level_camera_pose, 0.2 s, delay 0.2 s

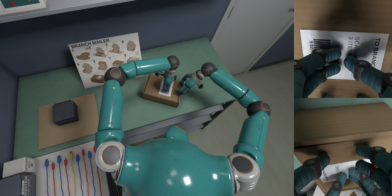R 211 859 515, -48 88 4, -27 -10 -96, 35, tips 0 -27 145, 12 25 146, -12 25 146. L 138 865 528, 0 100 1, 27 -1 96, 3, tips 0 10 143, 12 -10 145, -12 -10 145. Base. Camera 959, 1 89 46, 100 -1 0
R553715379452588504473490404035t500500500i500500500m500500500 L534716382500600501527499596003t500500500i500500500m500500500 B500500500

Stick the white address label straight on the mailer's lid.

R553717379452588503473488405041t500494502 L534717382500600500527500596065t500537502i500466501m500466501
